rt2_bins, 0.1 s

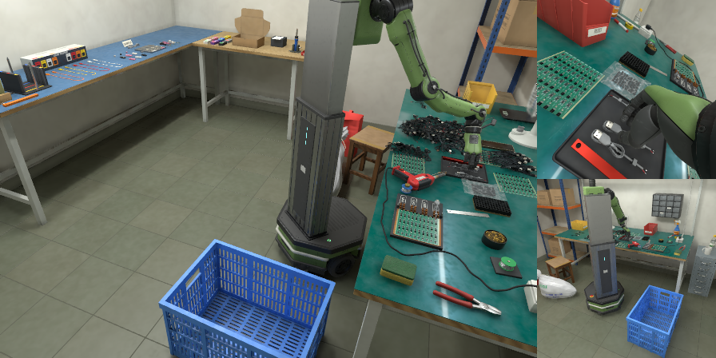R 384 -500 800, 16 2 -99, -67 -73 -12, 17, tips 15 31 124, 23 63 126, 7 63 125, -10 40 66. Base. Camera -1068 -1362 1594, 38 75 -54, 90 -44 4

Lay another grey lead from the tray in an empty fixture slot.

0 128 128 124 130 129 128 212 128 128 128 128 128 128 128 128 128 128 128 128 128 128 128
